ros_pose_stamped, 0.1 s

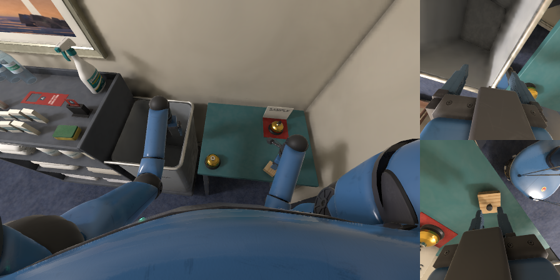R 341 -368 884, 0 0 -100, -73 68 0, 33. L 554 144 928, 0 0 -100, 0 -100 0, 94. Base. Camera 95 -7 1668, 47 -5 -88, -12 -99 0
right_pose: {position: {x: 0.3412, y: -0.3677, z: 0.8835}, orientation: {x: -0.399, y: 0.917, z: -0.001, w: 0.002}}
right_gripper: {position: 0.0326}
left_pose: {position: {x: 0.5539, y: 0.1438, z: 0.9279}, orientation: {x: -1.000, y: 0.000, z: 0.000, w: 0.000}}
left_gripper: {position: 0.0940}
base: {forward: 0.0000, left: 0.0000, turn_left: 0.000}

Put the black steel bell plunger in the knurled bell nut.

right_pose: {position: {x: 0.3423, y: -0.3678, z: 0.8792}, orientation: {x: -0.398, y: 0.917, z: -0.001, w: 0.002}}
base: {forward: 0.0002, left: 0.0001, turn_left: 0.000}
